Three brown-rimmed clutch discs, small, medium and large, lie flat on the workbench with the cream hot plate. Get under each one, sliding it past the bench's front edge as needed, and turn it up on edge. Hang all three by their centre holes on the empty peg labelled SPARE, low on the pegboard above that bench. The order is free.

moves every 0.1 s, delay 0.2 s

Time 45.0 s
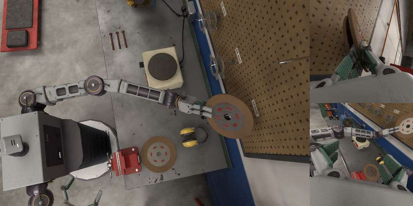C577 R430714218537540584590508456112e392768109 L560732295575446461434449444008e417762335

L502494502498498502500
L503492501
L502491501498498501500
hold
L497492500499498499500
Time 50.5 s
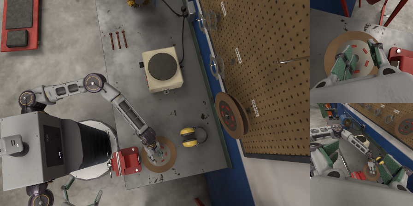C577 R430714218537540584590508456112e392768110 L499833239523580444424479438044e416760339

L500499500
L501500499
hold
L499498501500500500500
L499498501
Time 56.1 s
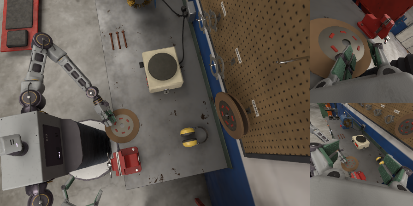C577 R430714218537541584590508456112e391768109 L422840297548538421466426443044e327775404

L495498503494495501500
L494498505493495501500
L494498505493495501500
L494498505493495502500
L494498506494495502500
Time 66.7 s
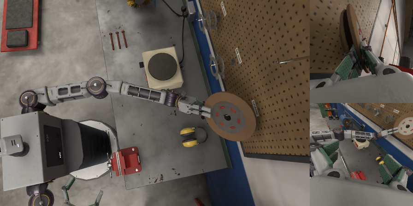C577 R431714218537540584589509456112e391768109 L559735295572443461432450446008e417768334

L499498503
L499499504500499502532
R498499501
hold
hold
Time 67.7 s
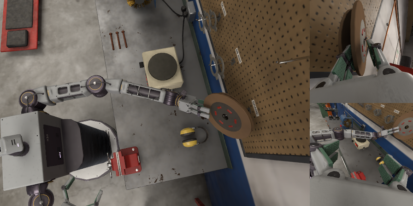C577 R430714218537540584590508456112e391768109 L560735296574445461434449445040e417767336

L506513516498494506500
L506513518498494506500
L505515519499494506500e501503500
Re505502501 L504517521499494506500
L501519523499495505500
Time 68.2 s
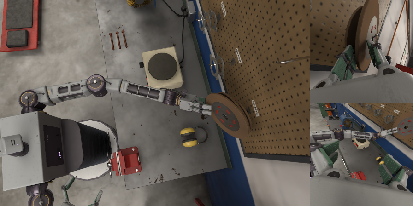C577 R430714218537540584590508456112e391768109 L564741303582452470444442441040e416770338

L498521523498495505500
L489519522498496504500
L481517519499497504500e486520532
L476514519500497503500e483521533
L470508516500498501500e480521533
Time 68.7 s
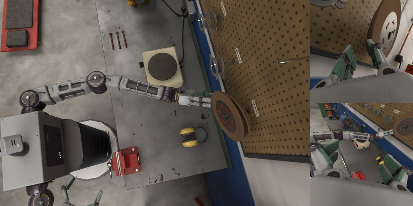C577 R430714218537540584590509456112e392768109 L563752315589459478455436438040e411779350

L465504515e477519534
L463501514e476514533
L464500513e476500533
L466499512e479484532
Re504502502 L465499513e477476532
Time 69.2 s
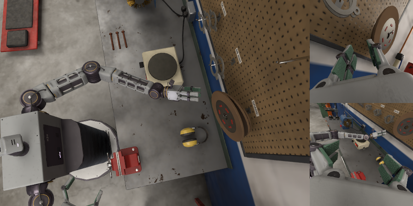C577 R430714218537540584590508456112e391768109 L549757322590462481459435437040e401787366

L459501517e471474534
L454503520e465478534
L458502518e468485527
L468500513e476490518
L483499507
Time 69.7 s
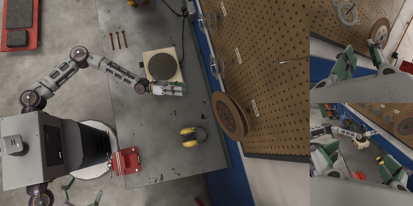C577 R430714218537540584590509456112e391768109 L525759331590462481459435437040e381775388

hold
hold
hold
R501489505506497502460 L498498500
R503480510512493504460
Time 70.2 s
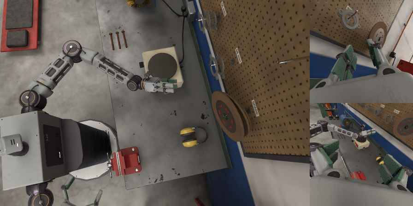C577 R430714218537541584590508456112e392768109 L520759334590461480458435437040e378774391

R506476512514491506460
R507475512515491506460
R508474513516492506464
R509474512516492507500
R511474512516492507500
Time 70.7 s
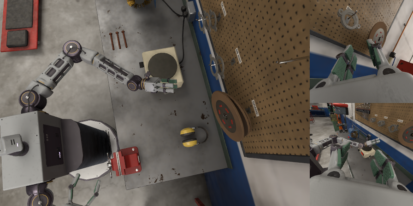C577 R433704223524525594593523470060e401772114 L520759334590461480458435437040e378774391

R514474512516493507500
R517475512516494508500
R519475511517494509500
R522476512517495509500
R525477512516496510500
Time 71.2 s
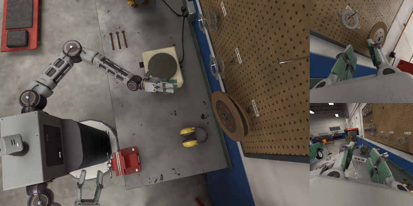C577 R442690230507496600590544495045e417778127 L519759334590461480458435437040e377774391

R527479513515497511500
R530480514515498511500
R533482515515499512500
R537485516515499513500
R540488518514500514500
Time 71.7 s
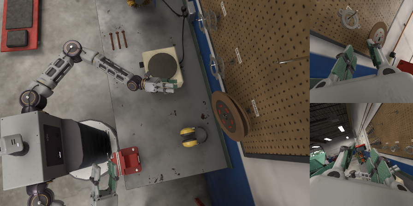C577 R458679237504469595579559516045e427781139 L519759334590461480458435437040e377774391

R543492521513502514500
R545496523512504514500
R546500524511504515500 L498498500
R546504525509505516500e509492515
R544507524508506515500e507488511
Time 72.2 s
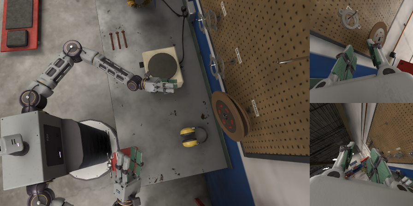C577 R482675249516450585562572530045e434781150 L520759334590461480458435437040e377774391

R534508519505506511500e504486505
R523507513503505508500e502486501
R517506509502504507500
R516506509502504506500
R516505509502504506500
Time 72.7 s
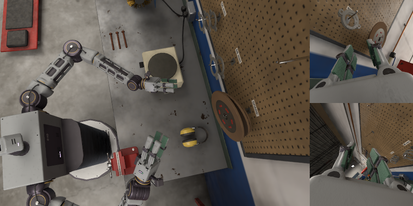C577 R500679260533447578549580534045e436775153 L519759334590461480458435437040e377774391

R513505509501503505500
R510505506500503504500
R510506505500503504500
R510504504500503504500
R510505506500503504500
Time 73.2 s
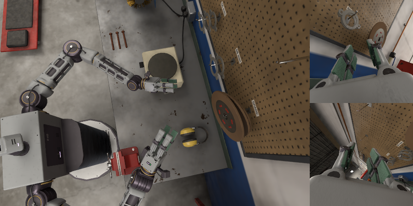C577 R509683265543449574543584533045e432755147 L519759334590461480458435437040e377774391

R509505507500503504500
R510506508500503504500
R515510511500505505500
R522516515500507508500
R527519517500509509500
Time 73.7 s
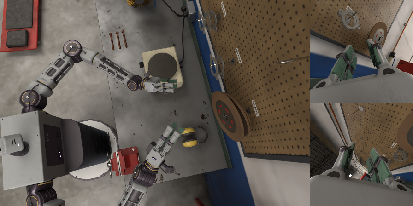C577 R516687269551452571538587532045e431744150 L519759334590461480458435437040e377774391

R530524518499511510500
R533530518498513512500
R533532515496515512500
R531532512495516511500
R528531508495516510500e499477541
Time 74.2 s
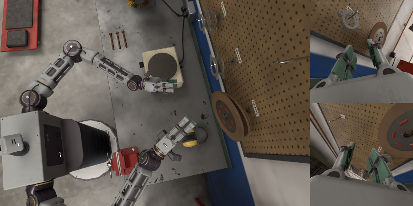C577 R533701279571464560527593524045e432730165 L519759334590461480458435437040e377774391

R525530505495516509500e499481542
R521526502495516507500
R517523501495514506500
R510514501497509504500
R502504500499503502500
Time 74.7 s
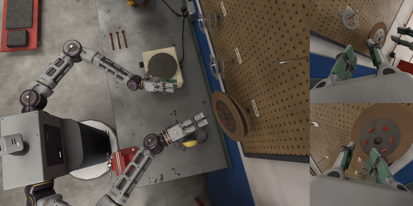C577 R547716282589480541518598509045e431722180 L519759334590461480458435437040e377774391

hold
hold
hold
hold
hold
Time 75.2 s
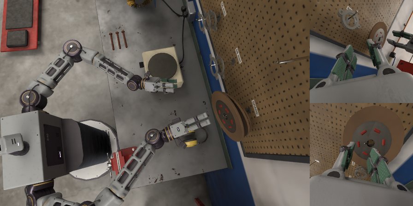C577 R550720283592484535515599505045e431721185 L519759334590461480458435437040e377774391

R498498499
R498497498
hold
hold
hold
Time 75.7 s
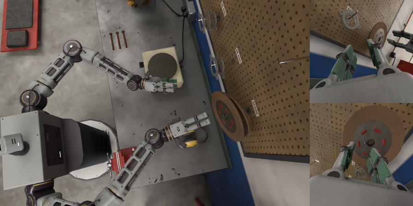C577 R550720283592484535515599505045e431721185 L519759334590461480458435437040e377774391

R509500500
R520502502
R527504504
R530503505e510520532
R529503504
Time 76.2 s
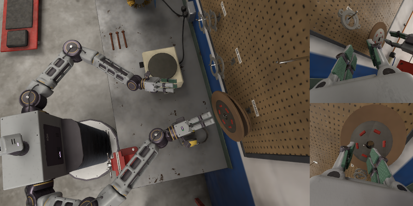C577 R557721284592484535515599505044e433725191 L519759334590461480458435437040e377774391

R524501503
R516500501
R510499500
R508499499
R509499499
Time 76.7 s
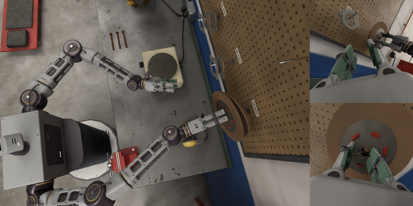C577 R570722287592484535515599505044e436733203 L519759334590461480458435437040e377774391

R509499500
R509499500
R508499500
R507499499
R503499499
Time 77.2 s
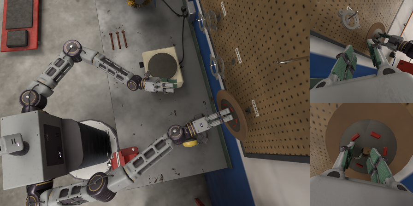C577 R575722288592485535515599505044e437738210 L519759334590461480458435437040e377774391

hold
R498499497
hold
hold
R492500496
R486499494
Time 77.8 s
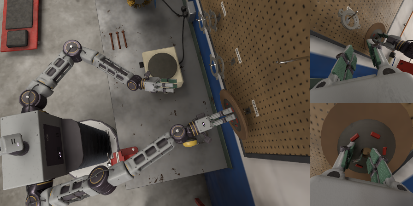C577 R577722288592485535515599505045e436742217 L519759334590461480458435437040e377774391

R483498493
R479498494
R474498494
R472497493
R471498493
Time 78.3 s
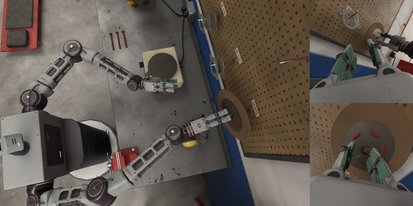C577 R570722287592484535515599505045e436732200 L519759334590461480458435437040e377774391

R467499492
R463499491
R459498490
R457498490
R463498491e491489481
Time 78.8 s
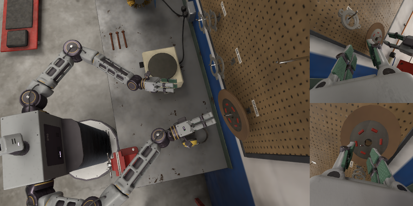C577 R552722283592484535515599505045e433724183 L519759334590461480458435437040e377774391

R473498494
R485498497
hold
R499499498
R499499498
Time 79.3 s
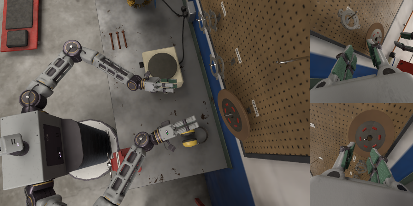C577 R538722280592484535515599505045e429720175 L519759334590461480458435437040e377774391

hold
hold
R498497498
R498497497
hold
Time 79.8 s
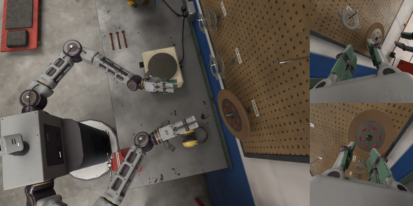C577 R538722280592484535515599505045e429720175 L519759334590461480458435437040e377774391

hold
hold
hold
hold
hold
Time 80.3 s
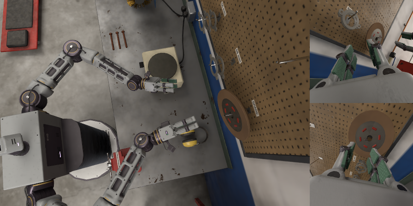C577 R538722279592484535515599505045e429720174 L519759334590461480458435437040e377774391

hold
hold
hold
hold
hold
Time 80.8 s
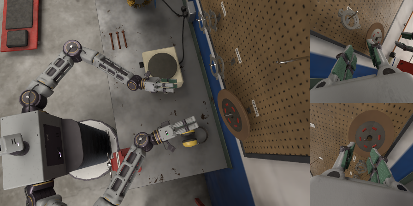C577 R538722279592484535515599505045e429720174 L519759334590461480458435437040e377774391

done
